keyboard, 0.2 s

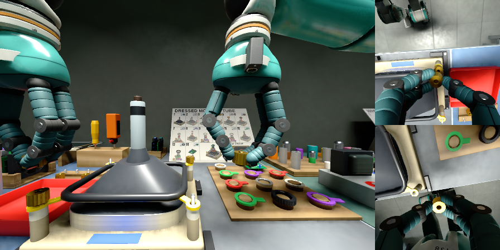R 74 43 177, -8 99 -8, 99 7 -15, 11, tips 0 -15 145, 12 13 146, -12 14 146. L -210 45 170, 0 100 0, -99 0 12, 10, tips 0 14 144, 12 -13 146, -12 -12 146. Base. Head -7 2. Camera 197, 0 4 100, 100 0 0

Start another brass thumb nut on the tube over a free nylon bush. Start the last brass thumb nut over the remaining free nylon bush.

R> x11 L> x10 B 5 22 -1.6
